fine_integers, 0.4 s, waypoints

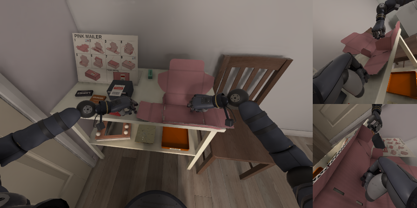R 562 -140 776, 36 16 -92, 3 98 18, 0, tips 21 44 80, 17 48 125, 6 44 74, -10 40 66, -22 38 60. L 513 157 790, 30 -43 -85, -48 70 -53, 0, tips 21 -44 80, 18 -42 122, 6 -43 74, -10 -40 66, -22 -39 59. Base. Head 6 47. Camera 126 9 1274, 68 7 -73, 10 -99 0
56246,-14004,77586,875,27651,2422,0,2146,4387,8029,1710,4831,12464,594,4366,7444,-1005,4003,6622,-2244,3838,5999,51346,15718,79021,-8509,27391,-7802,0,2091,-4421,8012,1827,-4172,12220,588,-4327,7433,-1037,-3969,6649,-2219,-3894,5943,0,0,0,1033,8199

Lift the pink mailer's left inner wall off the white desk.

56286,-13986,76133,878,27831,2322,0,2217,4418,8057,1514,6312,12754,592,4366,7435,-1016,4043,6649,-2243,3838,5990,51240,12242,82001,-8471,27494,-7842,0,2091,-4435,8007,1727,-4972,12520,586,-4329,7427,-1039,-3971,6640,-2214,-3894,5935,1,1,0,1021,8205
